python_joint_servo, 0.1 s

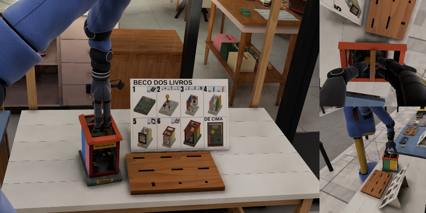R joints 10 130 -58 127 -35 11 -50, 288 -722 208, -2 2 -100, -92 38 2, 26, tips 0 -25 177, 15 23 178, -15 23 178. Torso joints 771. Base. Camera -763 -31 993, 64 -59 -49, -65 -76 8
arm.servo_j([0.178, 2.265, -1.009, 2.223, -0.605, 0.192, -0.874])
arm.gripper.move(0.026)
arm.move_thumb(0.000, -0.025, 0.177)
arm.move_index(0.015, 0.023, 0.178)
arm.move_middle(-0.015, 0.023, 0.178)
torso.move(0.771)
base.move(0.000, 0.000, 0.000)

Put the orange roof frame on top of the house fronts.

arm.servo_j([0.187, 2.286, -1.004, 2.229, -0.609, 0.210, -0.873])
arm.gripper.move(0.041)
arm.move_thumb(0.000, -0.036, 0.177)
arm.move_index(0.015, 0.034, 0.178)
arm.move_middle(-0.015, 0.034, 0.178)
